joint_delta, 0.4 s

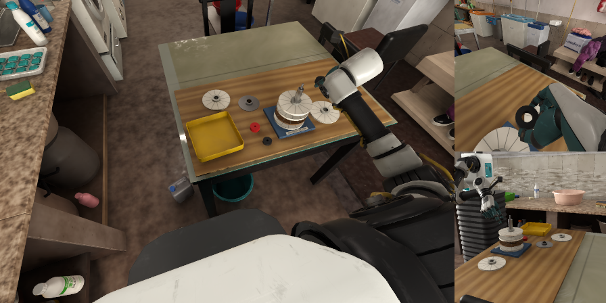R joints 8 54 102 22 -71 92, 506 -538 205, 47 17 -87, 33 -94 -1, 25, tips 15 18 124, 14 72 125, 6 44 63, -10 42 57, -22 42 51. Torso joints 365. Base. Camera 68 -28 670, 48 -16 -86, -31 -95 0

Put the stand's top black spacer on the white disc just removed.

R500479318512670424485t501514498i502485497m500501499r499501499l501499501 B500500500
